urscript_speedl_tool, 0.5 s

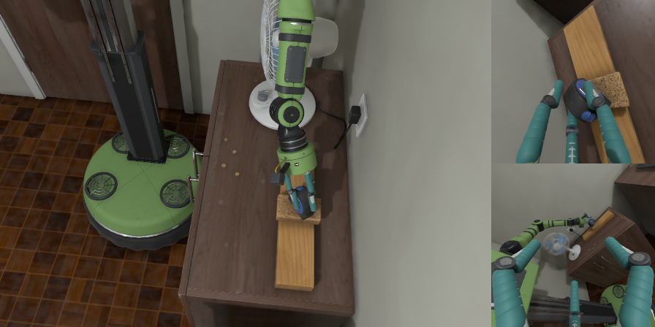R -515 514 491, 98 19 -3, -9 32 -94, 102. L 182 863 445, 28 77 -57, -95 32 -4, 38. Camera 985, 3 84 54, 100 -4 0

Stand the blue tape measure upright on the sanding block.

speedl(in_tool([0.000, 0.000, 0.000, 0.00, 0.00, 0.00]), a=5) # right
rq_move(0) # right
speedl(in_tool([0.000, 0.000, 0.000, 0.00, 0.00, 0.00]), a=5) # left
rq_move(83) # left
